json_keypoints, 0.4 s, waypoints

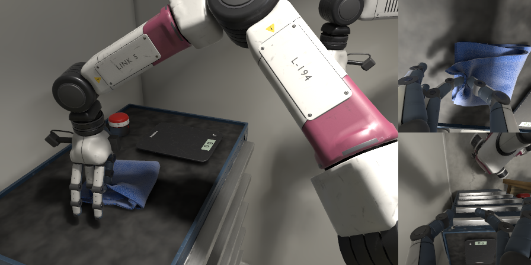R 489 -50 1113, 0 0 -100, -73 68 0, 40, tips 0 -30 145, 23 102 129, 0 28 146, -23 102 129. L 533 497 1006, 7 -4 -100, 83 -56 8, 4, tips 0 14 144, 23 -78 145, 0 -8 144, -23 -79 145. Camera -31 522 1425, 80 -36 -48, -41 -91 0
{"right": {"points": [489.2, -49.9, 1233.2, 511.0, -69.9, 1113.1, 467.3, -29.3, 1113.2], "thumb": [0.0, -29.7, 145.1], "index": [23.0, 102.0, 129.5], "middle": [0.0, 27.7, 146.5], "ring": [-23.0, 102.2, 129.3]}, "left": {"points": [525.0, 502.4, 1125.2, 542.9, 490.9, 1006.5, 523.2, 504.1, 1004.6], "thumb": [0.0, 13.6, 143.5], "index": [23.0, -77.5, 145.3], "middle": [0.0, -8.0, 144.0], "ring": [-23.0, -78.6, 144.9]}}

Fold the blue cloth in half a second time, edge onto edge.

{"right": {"points": [489.2, -50.0, 1233.2, 511.3, -70.2, 1113.1, 467.0, -29.2, 1113.2], "thumb": [0.0, -29.8, 145.0], "index": [23.0, 102.2, 129.3], "middle": [0.0, 28.4, 146.4], "ring": [-23.0, 101.9, 129.6]}, "left": {"points": [546.0, 509.4, 1121.7, 562.3, 498.9, 1002.8, 545.8, 510.0, 1001.3], "thumb": [0.0, 7.5, 141.5], "index": [23.0, -77.2, 145.4], "middle": [0.0, -1.6, 141.7], "ring": [-23.0, -78.2, 145.2]}}
